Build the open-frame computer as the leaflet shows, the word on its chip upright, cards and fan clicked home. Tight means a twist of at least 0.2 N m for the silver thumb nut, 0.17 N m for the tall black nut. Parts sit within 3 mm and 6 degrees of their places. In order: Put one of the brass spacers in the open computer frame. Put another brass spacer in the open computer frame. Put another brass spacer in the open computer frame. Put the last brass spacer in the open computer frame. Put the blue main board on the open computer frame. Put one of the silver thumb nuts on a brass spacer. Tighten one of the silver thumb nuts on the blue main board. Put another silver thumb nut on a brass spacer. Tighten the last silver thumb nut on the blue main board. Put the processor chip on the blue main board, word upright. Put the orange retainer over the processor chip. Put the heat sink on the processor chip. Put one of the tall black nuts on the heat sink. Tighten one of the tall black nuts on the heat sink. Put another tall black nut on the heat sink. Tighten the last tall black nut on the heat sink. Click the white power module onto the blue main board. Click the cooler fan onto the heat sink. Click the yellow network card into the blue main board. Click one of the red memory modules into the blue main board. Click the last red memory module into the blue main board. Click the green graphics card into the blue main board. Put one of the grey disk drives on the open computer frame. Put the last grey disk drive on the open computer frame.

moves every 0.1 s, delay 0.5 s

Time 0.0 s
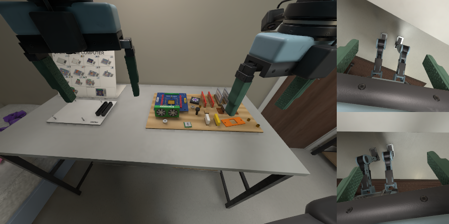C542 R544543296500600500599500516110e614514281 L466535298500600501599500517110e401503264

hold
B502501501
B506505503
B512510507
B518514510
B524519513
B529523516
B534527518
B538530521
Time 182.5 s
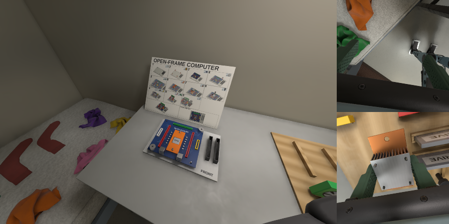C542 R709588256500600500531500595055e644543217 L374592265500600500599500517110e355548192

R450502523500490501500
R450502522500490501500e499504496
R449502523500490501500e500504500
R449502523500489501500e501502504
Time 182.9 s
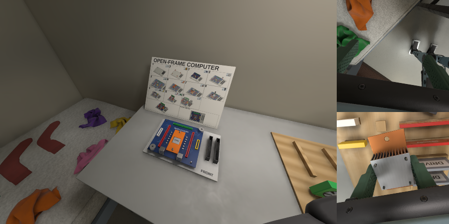C542 R691584265501600500517500598055e643542207 L374592265500600500599500517110e355548192

R449502523500489501500e502502507
R448503523500490501500e503503512
R449502522500490501500e503502515
R449502521500490501500e504503519
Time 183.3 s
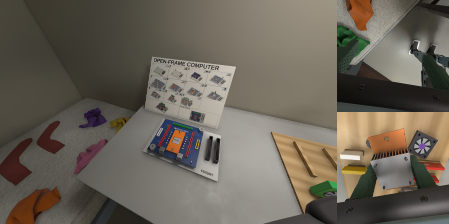C542 R669584275501600500503500600055e642543205 L374592265500600500599500517110e355548192

R449501521500490501500e504503523
R449501521500489500500e503500528
R449502520500490500500e502502532
R448500520501490501500e501503534
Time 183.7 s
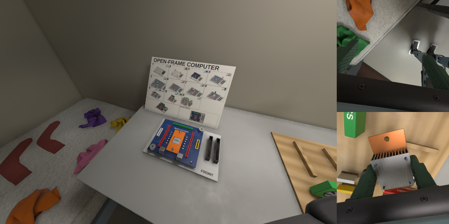C542 R647585285501600500487500599055e643543210 L374592265500600500599500517110e355548192

R448501519500490501500e500504537
R449501518500490500500e498505541
R449501518500490500500
R448501517500489500500
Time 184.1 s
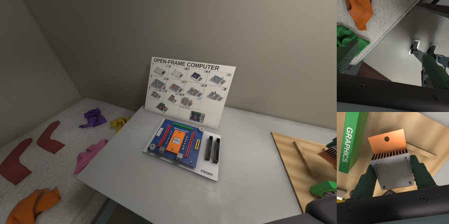C542 R625586294501600500472500596055e645544222 L374592265500600500599500517110e355548192

R448501517500489501500
R448501516500490501500
R448502515500490500500
R447501515500490500500
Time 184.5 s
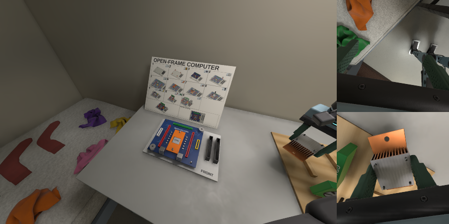C542 R602587303501600500457500590055e644546240 L374592265500600500599500517110e355548192

R447501514500490500500e471502548
R447501513500490500500e470502544
R447501512500490501500e464502543
R447501510500490501500e463502539
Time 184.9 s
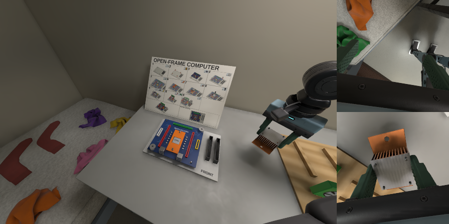C542 R580587310500600500443500582055e637549262 L374592265500600500599500517110e355548192

R447501509501490500500e460501536
R446501508501490500500e456501534
R446501507500490500500e456501530
R447501505500490500500e455500526
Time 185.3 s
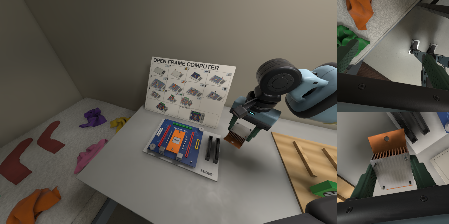C542 R557588316500600499431501573055e623550282 L374592265500600500599500517110e355548192

R447501503500490501500e454500522
R452505500500490501500e458502517
R459509498501490500500e465503512
R470513498501489500500
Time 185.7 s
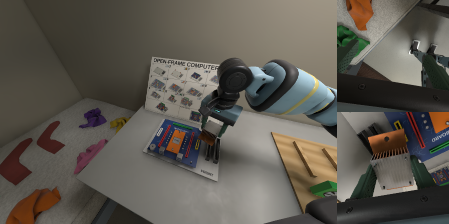C542 R533589320501600500421501562055e604551298 L374592265500600500599500517110e355548192

R479515498500490501500
R489514498500494501500
R497511499500497500500
R500507500
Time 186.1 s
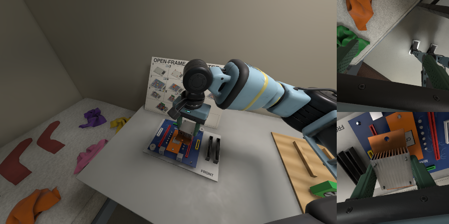C542 R512591320500600500413500549055e585551306 L374592265500600500599500517110e355548192

hold
R500500500
R501500500
hold
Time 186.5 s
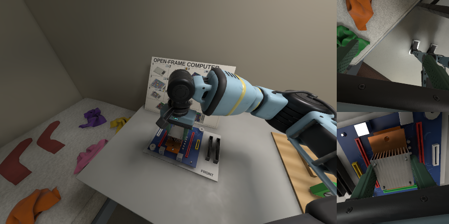C542 R506597320500600500408500539055e580555307 L374592265500600500599500517110e355548192

R500500500
hold
hold
R500501500
R500502500
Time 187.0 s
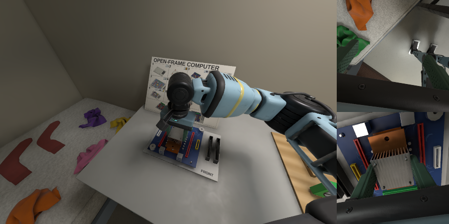C542 R506598320500600500408500539055e581555307 L374592265500600500599500517110e355548192

R499503499
R499503499
R500504499
R500504500
R500504500
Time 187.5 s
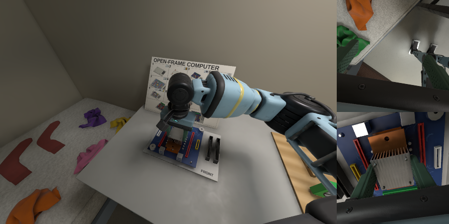C542 R506599320500600500408500539055e580556307 L374592265500600500599500517110e355548192

R500505500
R500505500
R500504500
R500502500
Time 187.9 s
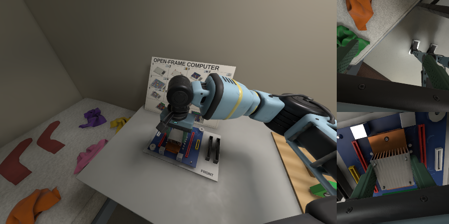C542 R506601320500600500408500539055e580557307 L374592265500600500599500517110e355548192

R500502500
hold
hold
R500501500500500500510
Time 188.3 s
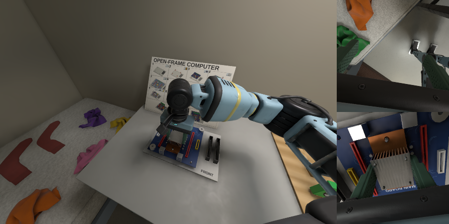C542 R506603320500600500408500539055e580558306 L374592265500600500599500517110e355548192

R500501500500500500509
R500501500
hold
hold
hold
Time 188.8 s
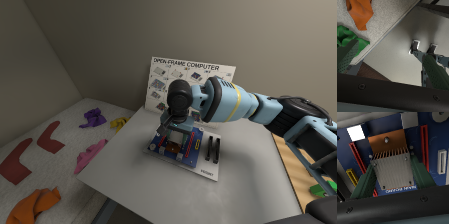C542 R506603320500600500408500539056e581558306 L374592265500600500599500517110e355548192

R500491500
R501481500
R505472499500501500500
R513468498500503500500
R530473497500505500500e528482493
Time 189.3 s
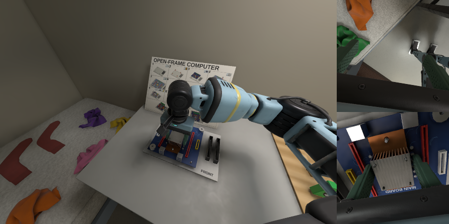C542 R506604320500600500408500539064e581558306 L374592265500600500599500517110e355548192

R546482494500505500470e543477486
R554491493500505500500e550486480
R556496493499506500500e551495475
R555499493499506500500
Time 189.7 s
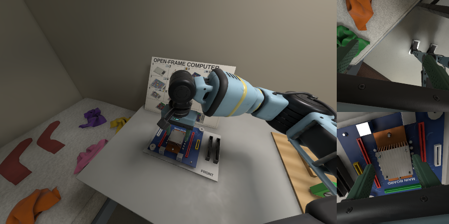C542 R509593319500600500409500541064e583553306 L374592265500600500599500517110e355548192

R555499493500505499500
R555499492500505499500
R555499492500506500500
R555499493500506500500
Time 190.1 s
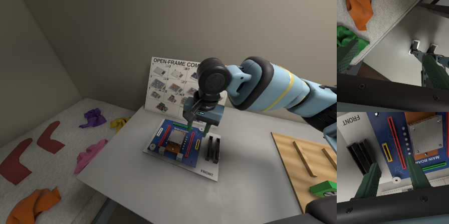C542 R531588316500600500413500549034e603547298 L374592265500600500599500517110e355548192

R555499493499506500500
R555499493499505499500
R555499492500505499500
R555499492500506500500
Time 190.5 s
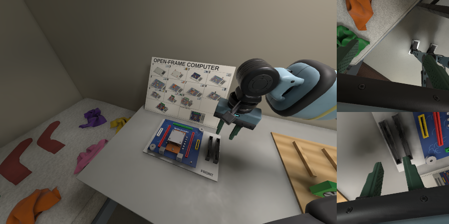C542 R555587313500600500417499556034e623548282 L374592265500600500599500517110e355548192

R555499492500506500500
R555499493500506500500
R555498493500506499500
R556499493500505499500e509499464
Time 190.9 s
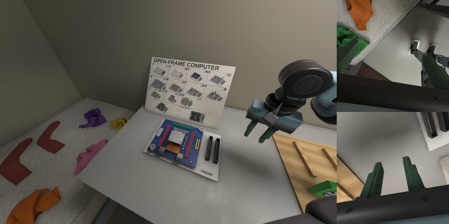C542 R579587309500600500422500562034e637548262 L374592265500600500599500517110e355548192

R555499493500505500500e505500468
R555499493500506500500e504501471
R555499492500506499500e502500475
R554499492500506499500e501500480
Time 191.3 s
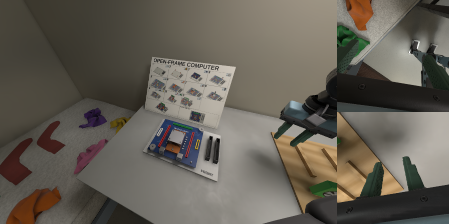C542 R603586306500600500428500569034e643546243 L374592265500600500599500517110e355548192

R554499492500506499500e501501484
R555499493500505500500
R555499493500505500500
R555500492500506499500
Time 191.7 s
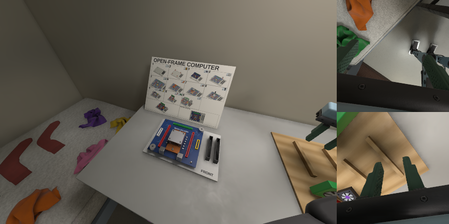C542 R627586302500600500434500575034e645546230 L374592265500600500599500517110e355548192

R555499493500506499500
R555499493500506499500
R554499493500506499500
R550501494500505499500e499502514
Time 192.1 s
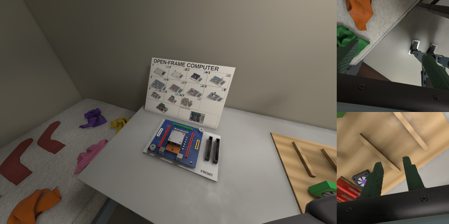C542 R651586299499600500441500580034e645547224 L374593266500600500599500517110e355548192

R546503495500505499500e499503519
R538506496500506499500
R529509497501506499500
R519512499500505499500
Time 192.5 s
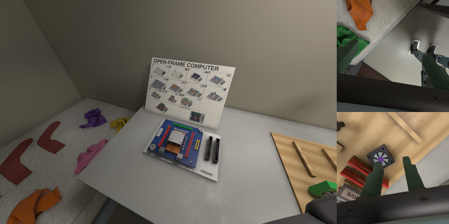C542 R675586295499600500448500586034e645546227 L374593266500600500599500517110e355548192

R511511500500505499500
R505507500
hold
hold
